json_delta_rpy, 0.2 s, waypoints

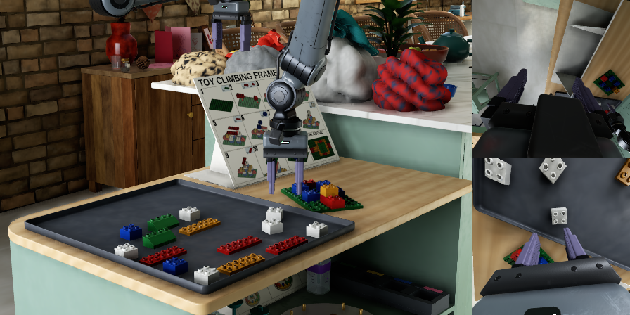R 223 -342 68, 0 -1 -100, -60 80 -1, 48. L 546 118 326, 0 0 -100, 0 -100 0, 94. Base. Camera -1076 -1389 540, 72 66 -24, 68 -74 0

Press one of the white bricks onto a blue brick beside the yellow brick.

{"right": {"position": {"x": -26.0, "y": 3.1, "z": -13.0}, "rotation": {"roll": 0.0, "pitch": 0.0, "yaw": -5.0}}, "left": {"position": {"x": -0.1, "y": 0.1, "z": -0.1}}, "base": {"forward": 0.0, "left": -0.1, "turn_left": 0.0}}
